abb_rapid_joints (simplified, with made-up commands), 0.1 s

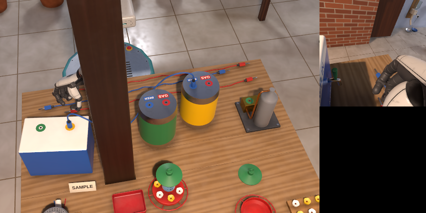R joints 6 49 64 -62 91 118, 750 -213 132, 31 -12 -94, -67 -74 -12, 18, tips 24 38 154, 24 94 156, 9 62 105, -14 57 94, -30 55 84. Torso joints 459. Base. Camera 1889 -34 1563, -59 13 -79, 19 98 1
MoveAbsJ [5.7,49.0,63.8,-61.9,91.4,117.5], v10, fine, tool0;
g_MoveTo 18.4;
Set_thumb [24.4,38.3,154.3];
Set_index [24.5,94.2,156.3];
Set_middle [9.2,61.9,104.9];
Set_ring [-14.0,57.2,93.9];
Set_little [-30.4,55.4,84.5];
Set_torso [459.2];
Set_base [0.0,0.0,0.0];

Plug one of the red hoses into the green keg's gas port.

MoveAbsJ [4.4,52.5,61.0,-64.5,99.6,123.0], v200, fine, tool0;
g_MoveTo 18.0;
Set_thumb [24.3,38.4,154.3];
Set_middle [9.2,62.1,104.7];
Set_ring [-14.0,57.2,94.0];
Set_little [-30.0,55.4,84.5];
Set_base [0.0,-0.1,0.0];
